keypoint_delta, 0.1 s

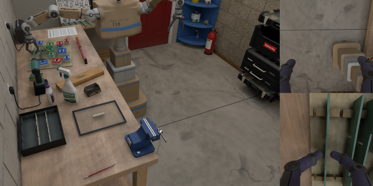R -928 1045 1833, 0 100 0, 97 0 26, 15, tips 0 -16 146, 0 16 146. L 331 817 1892, 0 100 0, -90 0 -43, 126, tips 0 75 146, 0 -74 147. Base. Camera 1965, 1 63 78, 100 -2 0

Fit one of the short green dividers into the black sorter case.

R500500500505499502493499498t500505500i500496500 L500500500
